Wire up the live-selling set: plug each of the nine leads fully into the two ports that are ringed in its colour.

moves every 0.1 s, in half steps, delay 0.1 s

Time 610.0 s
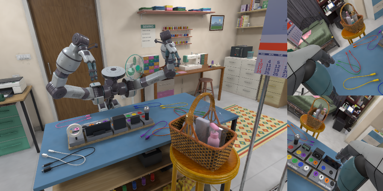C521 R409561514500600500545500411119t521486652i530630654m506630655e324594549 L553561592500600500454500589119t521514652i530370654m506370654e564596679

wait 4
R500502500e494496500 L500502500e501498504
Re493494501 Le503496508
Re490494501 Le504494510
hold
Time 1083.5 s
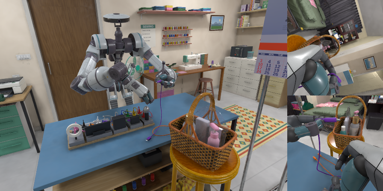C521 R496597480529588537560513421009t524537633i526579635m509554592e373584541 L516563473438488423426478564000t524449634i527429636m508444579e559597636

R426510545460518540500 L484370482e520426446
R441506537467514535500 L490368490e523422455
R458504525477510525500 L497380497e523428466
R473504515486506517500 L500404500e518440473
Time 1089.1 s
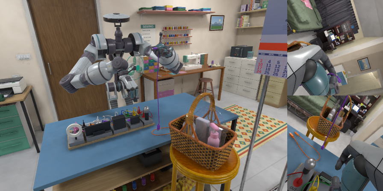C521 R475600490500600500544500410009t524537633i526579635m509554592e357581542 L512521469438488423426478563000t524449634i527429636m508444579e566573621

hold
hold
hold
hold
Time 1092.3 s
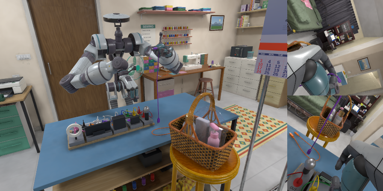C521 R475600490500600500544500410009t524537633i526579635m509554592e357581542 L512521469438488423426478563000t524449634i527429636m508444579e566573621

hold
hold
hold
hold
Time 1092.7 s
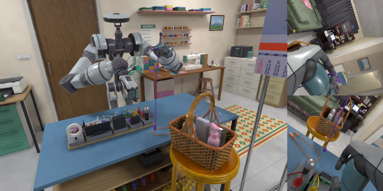C521 R475600490500600500544500410009t524537633i526579635m509554592e357581542 L512521469438488423426478563000t524449634i527429636m508444579e566573621

L506500511
L514500523
L520500531
L520498531
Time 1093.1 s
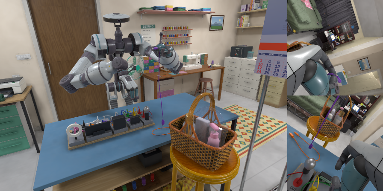C521 R475600490500600500544500410009t524537633i526579635m509554592e357581542 L513521471438488423426478563000t524449634i527429636m508444579e567573623

L518498530e523498528
L517498528e524496527
L518500527e523496528
L517500528
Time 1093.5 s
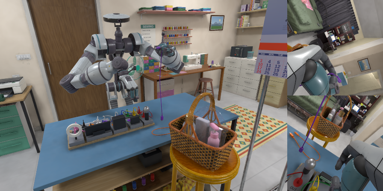C521 R475600490500600500544500410009t524537633i526579635m509554592e357581542 L517521477438488423426478563000t524449634i527429636m508444579e571573628

L518498530
L518502530
L520502528
L515500527
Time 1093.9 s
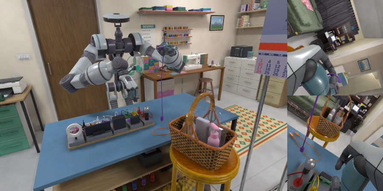C521 R475600490500600500544500410009t524537633i526579635m509554592e357581542 L521521483438488423426478563000t524449634i527429636m508444579e575573634

L510500518
hold
hold
hold
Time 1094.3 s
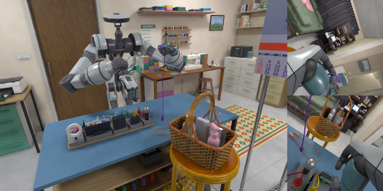C521 R475599490500600500544500410009t524537633i526579635m509554592e357581542 L523521487438488423426478563000t524449634i527429636m508444579e577574638

hold
hold
R490500507 L500514500e501504504
R479500516 L503534500e499514513
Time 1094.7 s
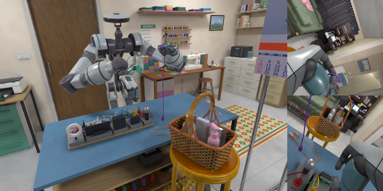C521 R475600490500600500544500410009t524537633i526579635m509554592e357581542 L523521487438488423426478563000t524449634i527429636m508444579e577574638

R463502528 L518558507e501526530
R456500532 L537566517e508530548
R462502530 L565570531e522520568
R475498520 L586562541e531506582
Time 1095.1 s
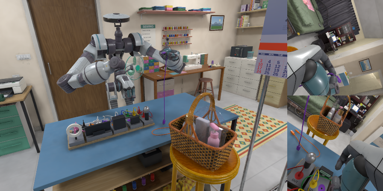C521 R469600494500600500544500410009t524537633i526579635m509554592e350581545 L526531488438488423426478563000t524449634i527429636m508444579e578578644

L597556547e535494589
R497502503500500503500 L596562545e532492586
L592570544e528494582
L589572541e522494576
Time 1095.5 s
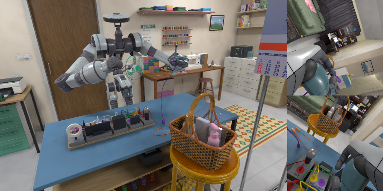C521 R466600497500600500544500410009t524537633i526579635m509554592e346581546 L544543497438488423426478563000t524449634i527429636m508444579e584578661

L583572541e517494571
L582576540e513496564
L578586538e508500557
L572588536
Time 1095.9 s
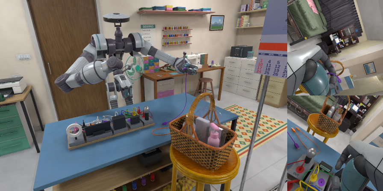C521 R466600497500600500544500410009t524537633i526579635m509554592e346581546 L562557505438488423426478563000t524449634i527429636m508444579e588577675

L558584527
L542574520
L527556513
L516536507
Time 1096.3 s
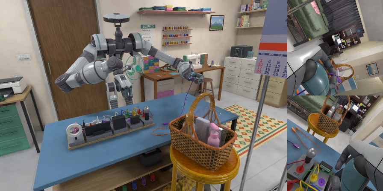C521 R466600497499600500544500410009t524537633i526579635m509554592e346581546 L574574511438488423426478564000t524449634i527429636m508444579e588579683

L506516503
L501508501
hold
L500500500
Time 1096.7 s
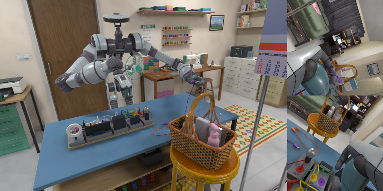C521 R466600497499600500544500410009t524537633i526579635m509554592e346581546 L576579513438488423426478563000t524449634i527429636m508444579e587580684

hold
hold
hold
hold
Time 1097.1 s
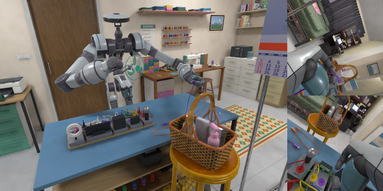C521 R466600497499600500544500410009t524537633i526579635m509554592e346581546 L576579513438488423426478563000t524449634i527429636m508444579e587580684

hold
R517500497
R538500496
R568500492500502500500
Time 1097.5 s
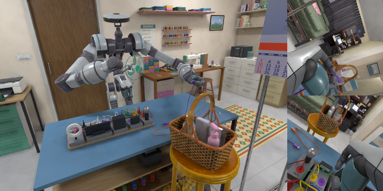C521 R466600497500600500544500410009t524537633i526579635m509554592e347581546 L576579513438488423426478563000t524449634i527429636m508444579e587580684

R592502487500504500500
R612502485500504500500
R622500483500504500500
R624498483499504499500e624496480
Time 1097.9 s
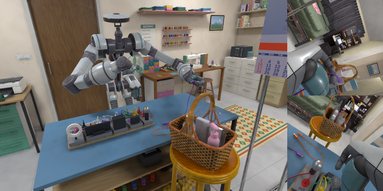C521 R483600495499600500543501410009t524537633i526579635m509554592e365583542 L576579513438488423426478563000t524449634i527429636m508444579e587580684

R626502485499506499500e623490485
R623512485
R617530485499504499500
R592564487499504499500
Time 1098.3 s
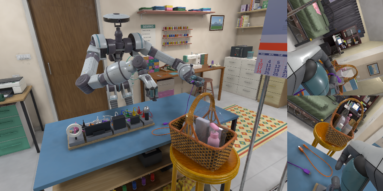C521 R509601492500600501540501408009t524537633i526579635m509554592e390582539 L576579513438488423426478563000t524449634i527429636m508444579e587580684

R565596492499506499500
R530618496499506499500e518542527
R510624499e499544527
R496614499497502497500e489542525
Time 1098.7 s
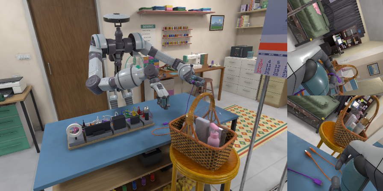C521 R524617490499600501537502407009t524537633i526579635m509554592e404587543 L576579513438488423426478563000t524449634i527429636m508444579e587580684

R496598501e491536525
R497568500499502499500e493526518
R500544500e497516511
R499524501
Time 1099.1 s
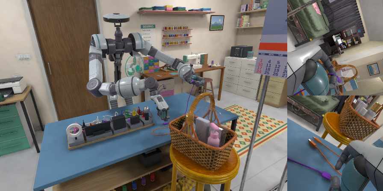C521 R523636490500600501536501407009t524537633i526579635m509554592e402594547 L576579513438488423426478563000t524449634i527429636m508444579e587580684

hold
hold
hold
hold
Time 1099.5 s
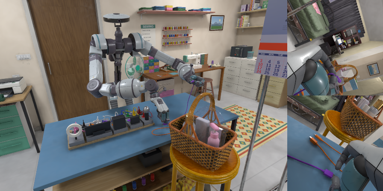C521 R523639490500600500535500406009t524537633i526579635m509554592e402595548 L576579513438488423426478563000t524449634i527429636m508444579e587580684

R503502500
R504506499500498500500
R504510499
R504510499500498500500
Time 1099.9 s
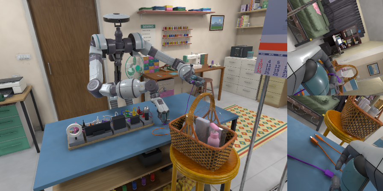C521 R524640490500600500536500407009t524537633i526579635m509554592e402595548 L576579513438488423426478563000t524449634i527429636m508444579e587580684

R504510499
R504510499499498499500
R504510499
R504510501500498500500
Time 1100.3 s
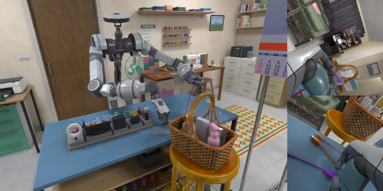C521 R525642489500600500537500407009t524537633i526579635m509554592e403595549 L576579513438488423426478563000t524449634i527429636m508444579e587580684

R503510500
R503510500
R501512499
R500510500
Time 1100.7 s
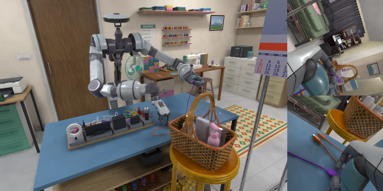C521 R525644489500600500538500407009t524537633i526579635m509554592e404596549 L576579513438488423426478563000t524449634i527429636m508444579e587580684

R500512500
R501510501
R501512501
R500500500
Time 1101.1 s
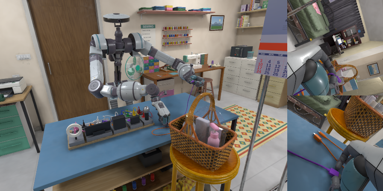C521 R525646489500600500538500407009t524537633i526578635m509554592e404597550 L576579513438488423426478563000t524449634i527429636m508444579e587580684

hold
Ri500501501
hold
hold
hold
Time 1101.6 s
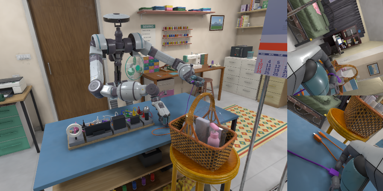C521 R525646489500600500538500407009t524537633i526579635m509554592e404597550 L576579513438488423426478563000t524449634i527429636m508444579e587580684

Rt500502500i500498500
R500500503t500505500i500495500
hold
R500500500t500504500i501495500
Rt500499500i500499500
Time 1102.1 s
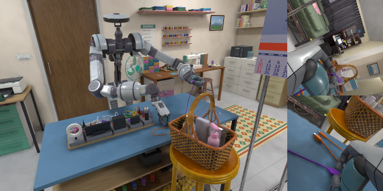C521 R525646490500600500538500407003t524541634i527575635m509554592e404597550 L576579513438488423426478563000t524449634i527429636m508444579e587580684

R500502500t500501499i500498499m500500498
R500504500t500502498i500498498m500499496
R500504500t501504498i501496498
R500504500m500500496
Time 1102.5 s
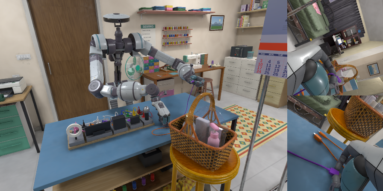C521 R525646489500600500538500407002t524541633i527574635m509554590e404597550 L576579513438488423426478563000t524449634i527429636m508444579e587580684

R500504500m500500496
Rm500500496
Rm500500496
hold
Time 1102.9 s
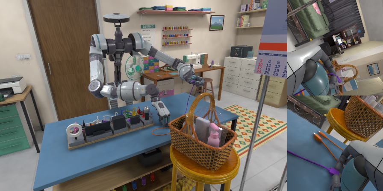C521 R525646489500600500538500407002t524541633i527573634m509554585e404597550 L576579513438488423426478563000t524449634i527429636m508444579e587580684

Rm500501497
hold
hold
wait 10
Le494510500
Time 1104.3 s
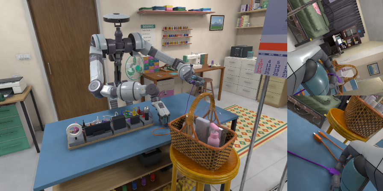C521 R525646489500600500538500407002t524541633i527573634m509555581e404597550 L576579513438488423426478563000t524449634i527429636m508444579e587580684

hold
hold
Le492514500
hold
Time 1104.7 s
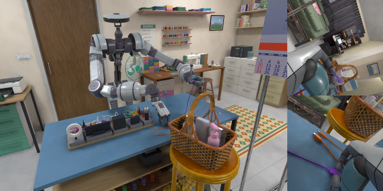C521 R525646489500600500538500407002t524541633i527573634m509555581e404597550 L576579513438488423426478563000t524449634i527429636m508444579e587581684

Le489522500
Le486526500
Le480536500
Le473542499
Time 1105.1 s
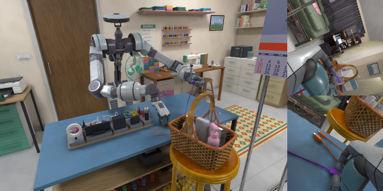C521 R525646489500600500538500407002t524541633i527573634m509555581e404597550 L576579513438488423426478563000t524449634i527429636m508444579e584585684

Le462556496
Le452568491
L501502499e441576486
L503502500e435576483
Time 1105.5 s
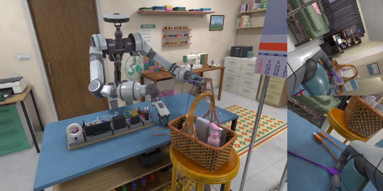C521 R525646489500600500538500407002t524541633i527573634m509555581e404597550 L576579513437488423426478564000t524449634i527429636m508444579e578595683

Le456550487
hold
hold
hold
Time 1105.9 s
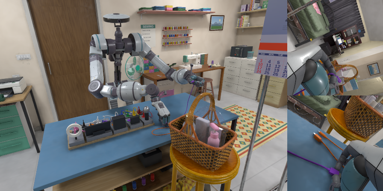C521 R525646489500600500538500407002t524541633i527573634m509555581e404597550 L576579513437488423426478564000t524449634i527429636m508444579e569606681

hold
R500486500t501504499m500501499 L492488497503502497500
R499462501t501506498i501495499 L483474494510506493500
R497428500m500501498 L467450490516514487500
R490404501501500499500i501494498e489468477 L453438490520520480500
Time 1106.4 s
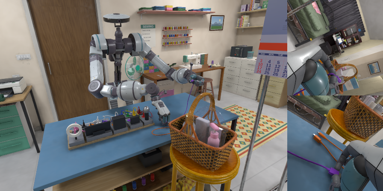C521 R525643490500600500538500407002t525542633i527574635m509555581e404596549 L575577512436491424427478564000t524449634i527429636m508444579e570604680

R484384501506500492500t501506498e479464473 L434438484523524475500
R479372499510502487500e473464473 L418448480527524470500
R476368499513502484500e477466474 L404466477527526470500
R476366499514502486500e480464475 L400476476526526469500
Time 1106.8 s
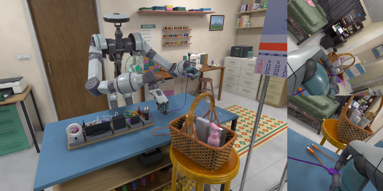C521 R523621490505600503537501407002t525542633i527573635m509556579e400590544 L562566510426513434433479571000t524449634i527429636m508444579e578593672

R476366499514502486500e484464476 L397486476524528468500
R477366500513502484500e489462477 L397488476523526466500
R475366500513502484500e489462477 L397490476521526465500
R470368501513502484500e489462477 L394490476518526465500
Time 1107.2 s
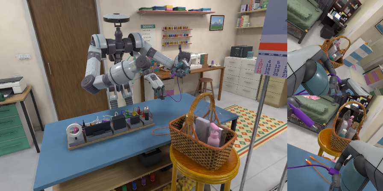C521 R519594490516598511536505407002t525542633i527573635m509556579e396583540 L541564505421539453442480579000t524449634i527429636m508444579e580583658

R450380504513502484500e473470482 L393494474517528463500
R428394507513502484500 L393494474514528463500
R397428510513504484500 L391492476513526462500
R376462514513502484500 L390494477513526462500
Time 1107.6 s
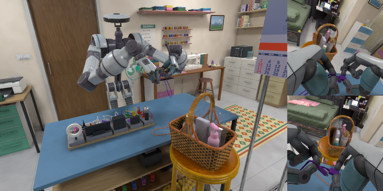C521 R510569492527594519535508407002t525542633i527573635m509556579e391577536 L520564501427563473453483587000t524449634i527429636m508444579e578574639

R364488517514502483500 L388500476511526460500
R361496517514502483500 L391510476509526460500
R364504517513502484500 L400532479506526460500e453462422
R364504517513500484500 L410550480504526462500e455470432
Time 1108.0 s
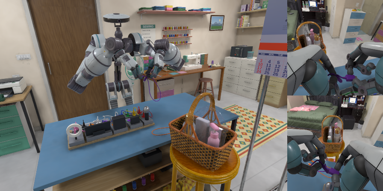C521 R484564495539588526534512407002t525542633i527574636m509556579e368583541 L499565497444582491465487593000t524449634i527429636m508444579e569565620

R366502518513500484500 L422568484503526460500
R364506517513502484500 L434582487501526462500
R366514515513502484500 L442586490499524462500
R368528515513502484500 L448590493497524460500
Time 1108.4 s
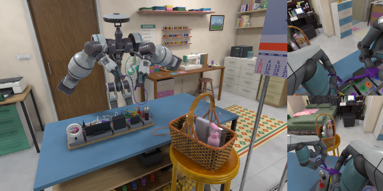C521 R457564498549581532535515407002t525542633i527573636m509556579e343588552 L483579494467594501480492598000t524449634i527429636m508444579e560561608

R384550514513502484500e380510594 L449590494496524462500e463504472
R400566513511502486500e397512597 L453586493494524466500e466504474
R412584511511500486500e438544602 L458586494493520470500e468512479
R421602508511502483500e467568606 L459594496493518473500e465524482
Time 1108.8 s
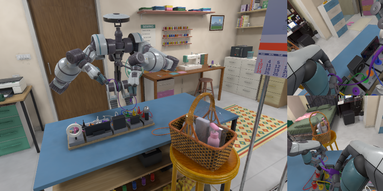C521 R431574502559572537535519408002t525542633i527573636m509556579e317594575 L473599492496600502498498600000t524449634i527429636m508444579e551563601

R432606506511502483500e479564600 L470592496496512482500e470530490
R441592506510502487500e484546583 L479580496e479532499
R455568506506500492500 L492558497
R470548504504500496500 L499542501
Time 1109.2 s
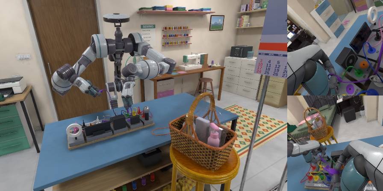C521 R417593503567562541536521409002t525542633i527573636m509556579e313605593 L468616491507600500505500600000t524449634i527429636m508444579e546569600

R487524501503500497500 L501520501
R496510501 L501510501
hold
hold
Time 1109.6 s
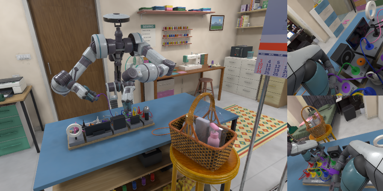C521 R415598504568560542536522409002t525542633i527573636m509556579e313606595 L468620491507600500504500600000t524449634i527429636m508444579e546570601

hold
L506504506499500504500
Rt501505498i501493496m500500499 L511510509497500511500
L514518511497500514500
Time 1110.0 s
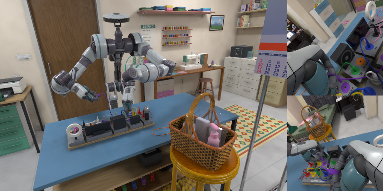C521 R415598504568560542536522410002t525542633i527573636m509556579e313606595 L468621492505600499504501600000t524449634i527429636m508444579e546571601

L514520511497500511500
L507518507499500507500
L503516503
L499508499
